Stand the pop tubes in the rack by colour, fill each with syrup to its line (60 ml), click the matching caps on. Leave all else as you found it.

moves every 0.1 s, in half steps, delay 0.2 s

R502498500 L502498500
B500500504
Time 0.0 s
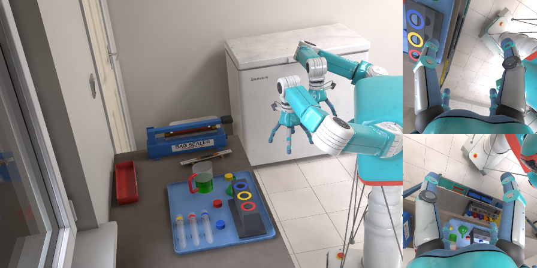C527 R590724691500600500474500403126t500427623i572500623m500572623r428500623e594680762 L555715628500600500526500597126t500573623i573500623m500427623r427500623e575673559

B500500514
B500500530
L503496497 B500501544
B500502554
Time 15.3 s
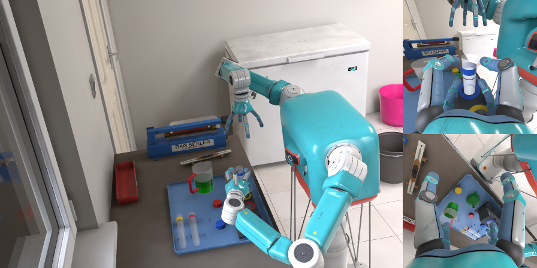C527 R515723680500600500513500401126t500427623i572500623m500572623r428500623e506686749 L505742621517501598569429488052t500533623i532500623m500467624r467500623e548752518

L457486484471494501500
L451488487468492502500i499500500m500502500r501500500
L448492488464492503500t500496499i493500498m500507498r507500498e461424502
L444496491459492502500t500498500i498500500m500502500r502500500
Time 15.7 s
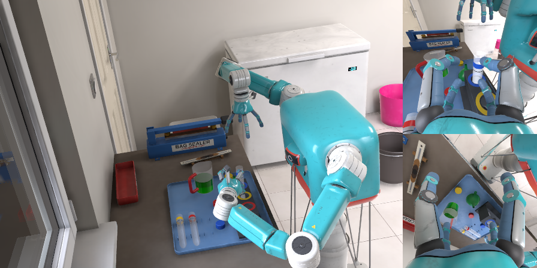C527 R515723680500600500513500401126t500427623i572500623m500572623r428500623e506686749 L498739615515516598570429501052t500533623i532500623m500467624r467500623e544741515

L436504493455492503500t500495499i493500498m500507498r507500498
L433512494453490502500t500500501i502500501m500498501r498500501
L428516493451490502500
L426518494449490503500r497500501
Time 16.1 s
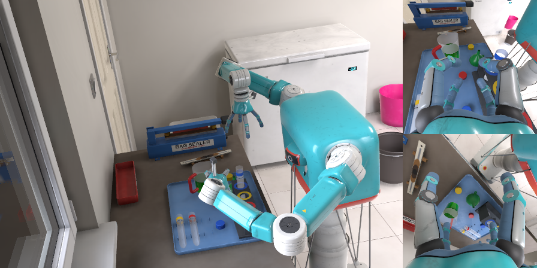C527 R515723680500600500513500401126t500427623i572500623m500572623r428500623e506686749 L485740613509545589571434526045t500530623i529500622m500472623r471500623e534725518

L427520496447490503500t500501500m500498500
L427520496448490505500
L427520496450490504500
L429520495449490503500
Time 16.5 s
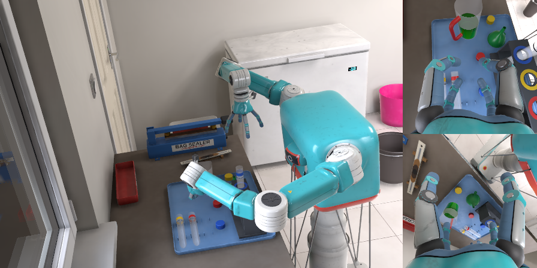C527 R515723680500600500513500401126t500427623i572500623m500572623r428500623e506686749 L468746611502575566569451554047t500530623i530500623m500470624r470500623e523712530

L435524496449490503500
L444528498451490504500
L463534499456490505500
L480538503460492504500
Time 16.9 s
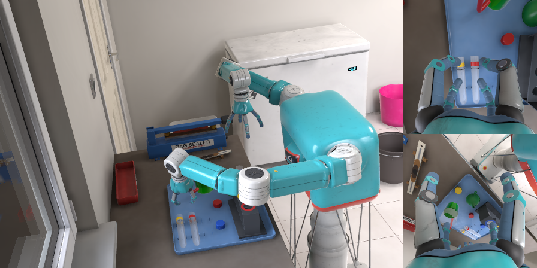C527 R514723680500600500513500401126t500427623i572500623m500572623r428500623e506686749 L450753609496596528565481574048t500531623i530500623m500469623r470500623e512703556

L492534502469494502500
L499524502482496501500
L502510500492498502500
hold
